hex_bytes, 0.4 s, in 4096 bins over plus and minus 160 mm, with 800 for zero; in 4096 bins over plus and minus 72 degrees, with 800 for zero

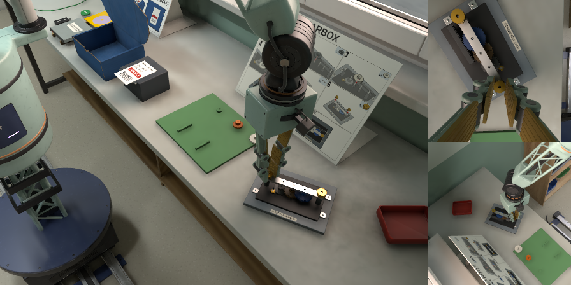R 130 679 560, 0 100 0, -89 0 -46, 20. Camera 757, 0 72 69, 100 0 0

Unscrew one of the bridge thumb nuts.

8028037FF8017FC40AEAF
